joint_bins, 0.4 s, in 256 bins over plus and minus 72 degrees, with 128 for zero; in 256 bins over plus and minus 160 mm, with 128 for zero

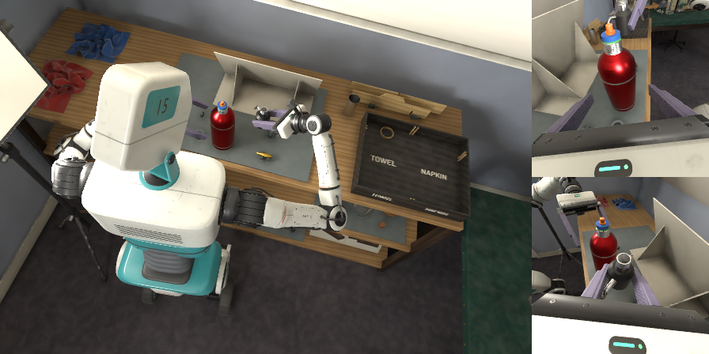R joints 21 57 2 117 98 -79 152, 459 -226 222, 38 70 -60, 87 -49 -1, 52. L joints 37 32 -36 112 79 -68 152, 454 -13 150, 16 -83 -54, -98 -19 0, 128. Torso joints 360. Base. Camera -316 -244 1271, 46 -3 -89, 14 -98 10

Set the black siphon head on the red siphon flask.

175 109 99 113 135 109 125 83 128 128 128 128 127 128 128 255 128 128 128 128
